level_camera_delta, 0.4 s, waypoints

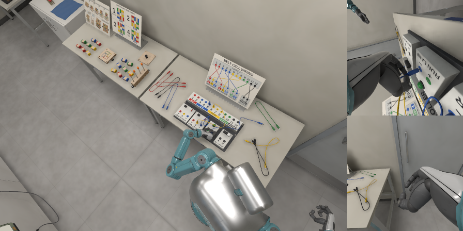R 618 1328 -37, -37 70 61, 85 0 52, 9, tips 17 30 106, 18 64 108, 6 44 74. L 110 1486 505, 52 53 68, -80 0 60, 0, tips 18 -35 106, 19 -53 108, 6 -43 74. Base. Camera 2387, -12 91 39, 99 13 0

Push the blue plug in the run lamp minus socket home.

R500500500500500500499t500500500i500500499m499500500 L499505499500500500501t501489494i502511493m500500495 B500500500
